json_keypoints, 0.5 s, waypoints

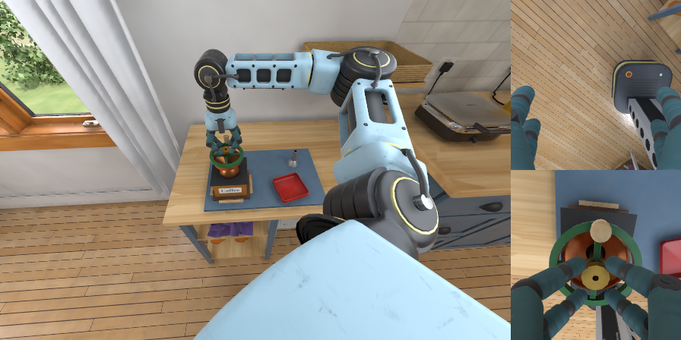R 462 -288 1000, 0 0 -100, -59 -80 0, 17, tips 18 -16 131, 19 17 131, -19 16 131, -19 -17 131. L 328 373 1045, 0 0 -100, 0 -100 0, 112, tips 19 66 131, 19 -66 131, -19 -66 131, -19 66 131. Base. Head -46 50. Camera 107 -55 1376, 45 -46 -76, -72 -70 0
{"right": {"points": [461.3, -287.9, 1119.7, 472.4, -273.1, 999.8, 450.6, -302.7, 999.7], "thumb": [18.4, -16.5, 131.0], "index": [18.6, 16.6, 130.9], "middle": [-18.6, 16.5, 130.9], "ring": [-18.6, -16.7, 130.8]}, "left": {"points": [327.8, 373.3, 1165.1, 327.6, 307.4, 1045.2, 327.7, 439.1, 1045.1], "thumb": [18.6, 66.1, 131.1], "index": [18.6, -66.1, 131.0], "middle": [-18.6, -66.1, 131.0], "ring": [-18.6, 66.1, 131.0]}, "base": [0.0, 0.0, 0.000], "head": [-0.800, 0.867]}

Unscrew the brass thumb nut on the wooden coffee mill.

{"right": {"points": [462.0, -287.5, 1120.2, 478.9, -295.1, 1000.2, 445.8, -279.7, 1000.1], "thumb": [18.5, -16.9, 131.3], "index": [18.6, 17.3, 131.3], "middle": [-18.6, 17.0, 131.3], "ring": [-18.6, -17.2, 131.0]}, "left": {"points": [327.6, 373.6, 1165.0, 327.5, 307.7, 1045.1, 327.5, 439.4, 1045.0]}, "base": [-0.1, 0.0, 0.000]}
